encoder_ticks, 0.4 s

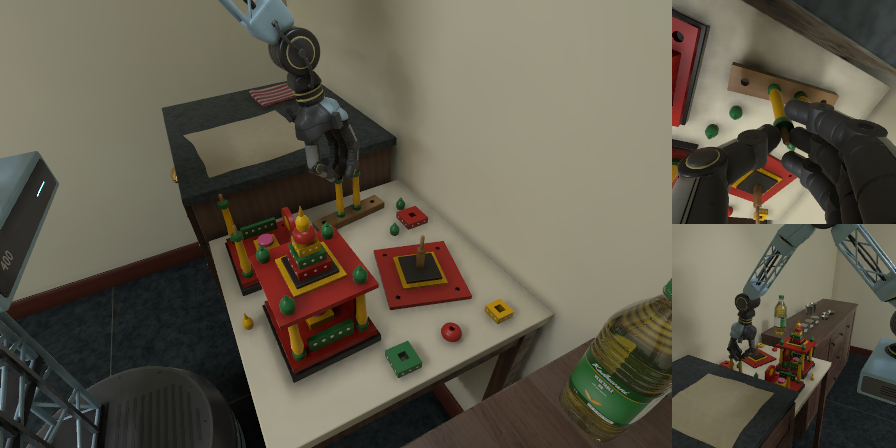R joints -27 40 -18 107 12 24 -23, 743 130 916, 21 -7 -98, 88 45 16, 7, tips 0 -16 176, 30 9 178, 0 15 179, -30 9 178. Torso joints 534. Base. Camera 504 -579 1364, 24 74 -63, 93 -36 -7
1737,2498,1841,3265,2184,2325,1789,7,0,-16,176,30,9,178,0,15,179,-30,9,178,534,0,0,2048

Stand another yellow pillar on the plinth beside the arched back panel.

1736,2494,1839,3265,2182,2328,1790,0,0,-9,173,30,7,176,0,10,177,-30,7,176,534,0,0,2048
